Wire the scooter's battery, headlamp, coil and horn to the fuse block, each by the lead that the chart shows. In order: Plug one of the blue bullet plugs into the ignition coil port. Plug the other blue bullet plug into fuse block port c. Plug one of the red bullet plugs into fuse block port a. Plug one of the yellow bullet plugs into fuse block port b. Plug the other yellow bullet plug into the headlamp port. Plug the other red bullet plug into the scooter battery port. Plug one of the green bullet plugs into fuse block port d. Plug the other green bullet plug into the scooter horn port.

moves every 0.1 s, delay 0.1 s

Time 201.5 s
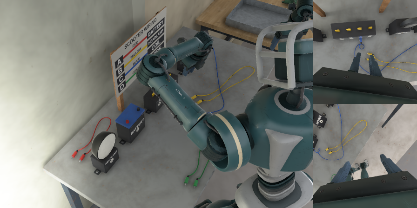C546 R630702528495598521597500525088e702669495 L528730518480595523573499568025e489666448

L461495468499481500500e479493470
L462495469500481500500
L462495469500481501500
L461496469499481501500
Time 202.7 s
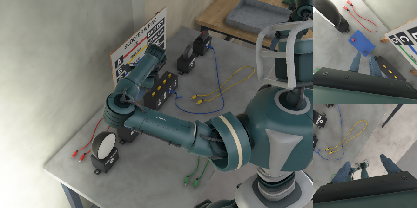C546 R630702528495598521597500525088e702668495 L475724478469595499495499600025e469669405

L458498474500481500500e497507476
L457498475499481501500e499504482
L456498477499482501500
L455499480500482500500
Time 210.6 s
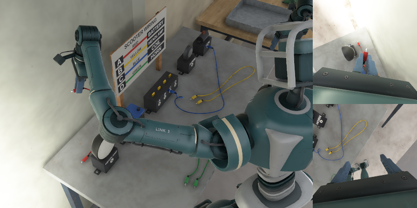C546 R630702528495598521597500525088e702668495 L431687456471595491471500596011e470665396

L520468507500518500500e508480498
L523470504500518500500e507484496
L527475500499518500500e505491493
L531482497499518499500e505492488
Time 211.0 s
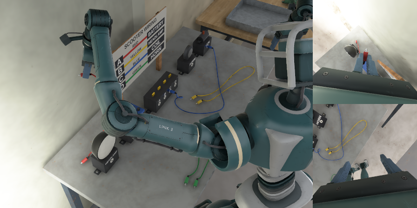C546 R631702528495598521597500525088e702668495 L441674458469595500499500600011e473658394

L534490493500518499500e504495482
L536496489500518499500e503501478
L536503487500518499500e500508478
L535507486500518499500e499510478
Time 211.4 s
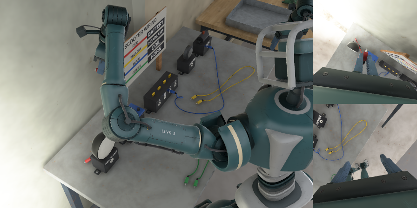C546 R631702528495598521597500525088e702669495 L456670454470595508527500596011e474658385

L534510485500518499500e499512479
L533510485500517499500e499514482
L531510486499517499500e500512484
L527509487499514499500
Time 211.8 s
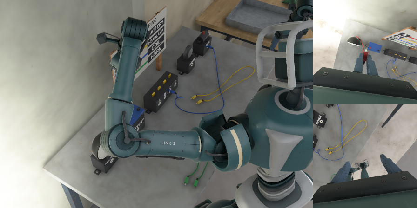C546 R630702528495598521597500525088e702669495 L471674448473595517553500585011e473664377

L520506491500508499500
L513504494
hold
hold
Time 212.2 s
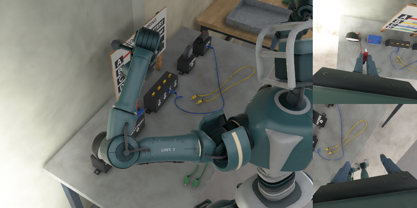C546 R630702528495598521597500525088e702668495 L479676444476595519561500579011e473667375

L500500500
hold
B500499501
B501497505
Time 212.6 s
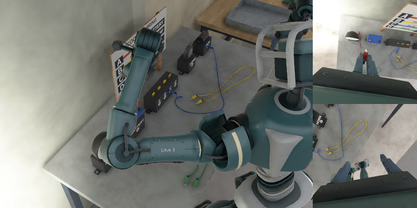C546 R630702528495598521597500525088e702668496 L479676444476595519561500579011e473666375

B502492512
B504487520
B505482527
B507477534
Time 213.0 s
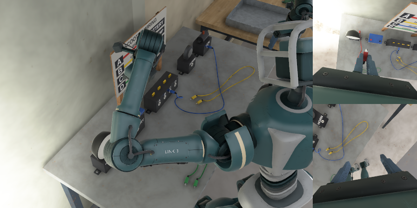C546 R628702532494598520596499529088e701668505 L481676441475595518557500582011e479667371

B508473539
B509471544
B510469548
B510467551
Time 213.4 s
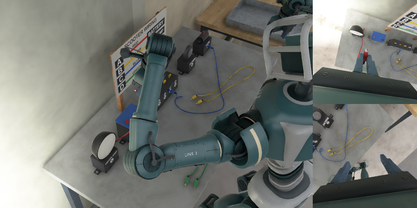C546 R622702543492598519591500541088e697668527 L487676435473595515547500588011e495667365

B511465553
B511464553
B511465553
B511466552
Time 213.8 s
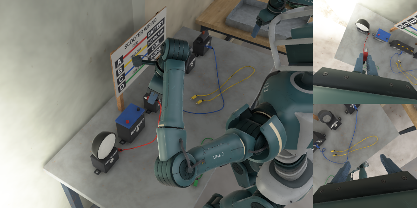C546 R612702557489598518583500556088e688668553 L496676427471595510531500595011e516667359

B510468548
B509470546
B508473541
B507476536
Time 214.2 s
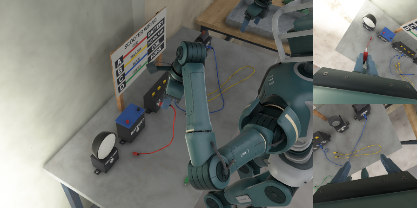C546 R601702567486598516574500567088e678668574 L506676422470595505517500599011e535667358

B506481529
B504486522
B503490515
B501495507
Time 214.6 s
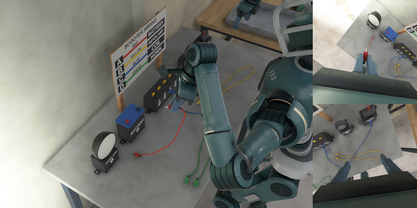C546 R593702572485598515568500573088e671668584 L511676420469595503509500600011e544667358

hold
hold
hold
hold
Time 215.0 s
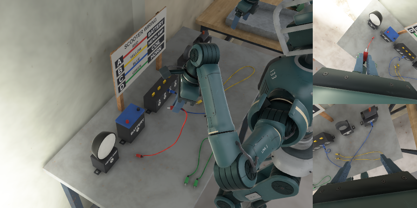C546 R593702572485598515568500574088e671668584 L511676419469595503508500600011e544666358

hold
hold
hold
hold
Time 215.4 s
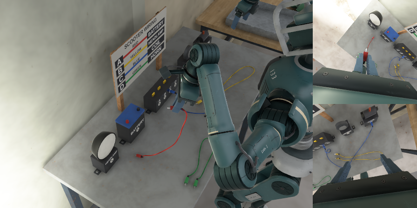C546 R593702572485598515568500574088e671668584 L511676419469595503508500600011e544666358

L503507506
L507515513500501500500e494505503
L511526522500503500500e490508505
L514534530500505500500
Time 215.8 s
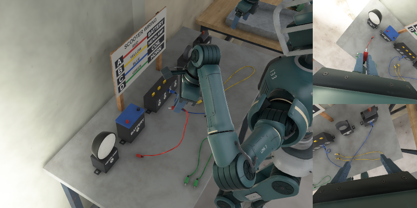C546 R593702572485598515568500574088e671668584 L514681423469595503509500600011e542668359

L516538534500506500500
L517538534501506499500
L517538533501506499500
L516538533501506500500
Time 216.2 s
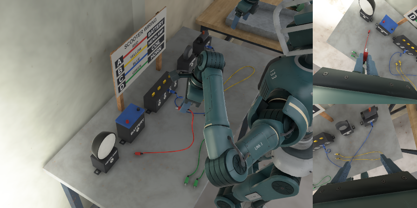C546 R593702572485598515568500574088e671668584 L521698438470595505518500598011e538666364

L516538534501506500500e488485522
L516538534500506500500
L514539534500506500500
L512539535501506500500
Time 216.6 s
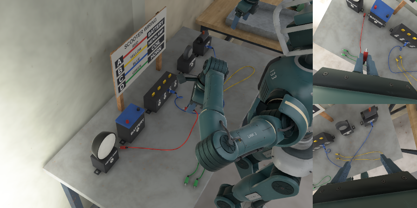C546 R593702572485598515568500574088e671668584 L528715453470595507526501597011e531660377

L510539535501506499500
L507539535501506500500e481495547
L503540537501506500500
L500539538501506500500
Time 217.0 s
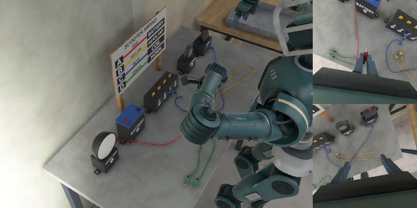C546 R593702572485598515568499574088e671668584 L532732468471595510535500594011e522658398

L494539537500506500500
L489538536500506500500
L483535535501506501500e492518536
L477534535501506501500e494519532
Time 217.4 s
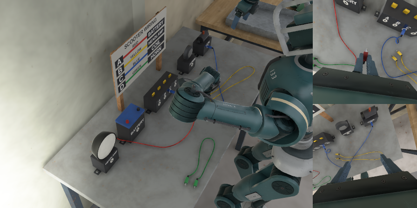C546 R593702572485598515568499574088e671669584 L530749484473595512543500590011e517666417

L474532534501506501500e495521529
L471532534501506501500
L470527530501506501500
L471523526500505501500
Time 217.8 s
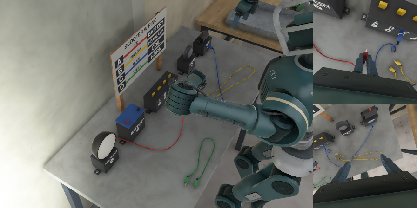C546 R593702572485598515568500574088e671668584 L519764499474595515550500586011e516676429

L477515518500503501500
L485508511
L491502505
hold
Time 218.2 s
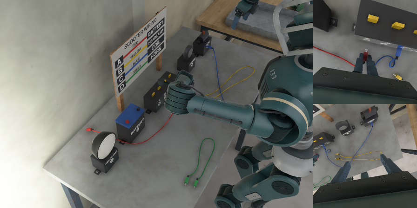C546 R593702572485598515568500574088e671668584 L511769506474595516554500584011e516680433

hold
hold
hold
L495499499
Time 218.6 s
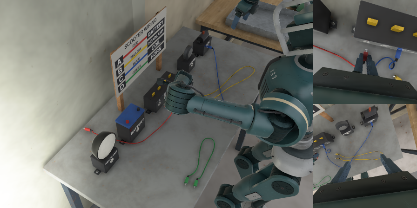C546 R593702572485598515568500574088e671668584 L511769506474595517554500584011e516680433

L491498499
L490499501
L492500503
L495500503
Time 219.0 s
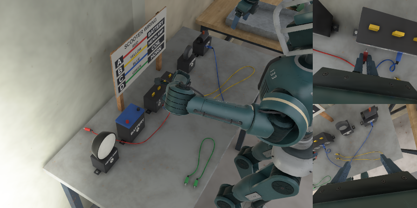C546 R593702572485598515568500574088e671668584 L507769507474595516554500584011e516680432

L495500504
L494500504
L493500504
L492500505501500500500
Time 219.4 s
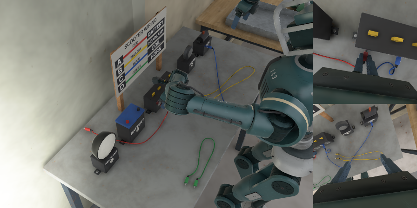C546 R593702572485598515568500574088e671668584 L505769508474595516554500584011e516681433

L490500506
L489500506
L489500506
L491500505
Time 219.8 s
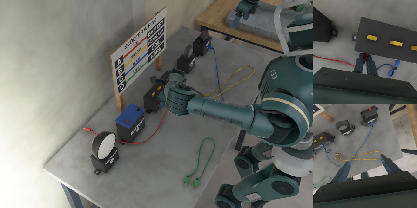C546 R593702572485598515568500574088e671668584 L504769509475596516554500584011e516682434

hold
hold
L496500502
L500500500
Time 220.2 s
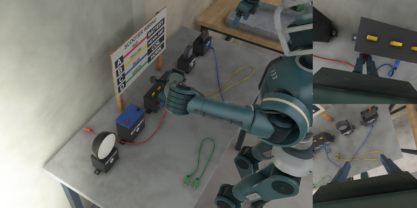C546 R593702572485598515568500574088e671668584 L504769509475595516554500584011e516682434

L501500499
hold
hold
R503505504 L501499500500500500514
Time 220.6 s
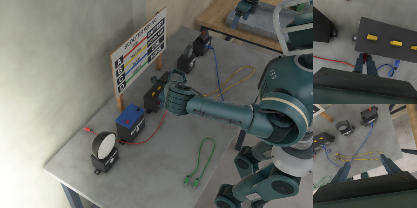C546 R593702572485598515568500574088e671668584 L504769509474595517554500584011e515681433

R506512510500501500500 L502498499
R511522517500503500500 L506493498500499500500
R514529523500506500500 L510487497499497500500
R515531525500508500500 L515484499499491500500e504485506
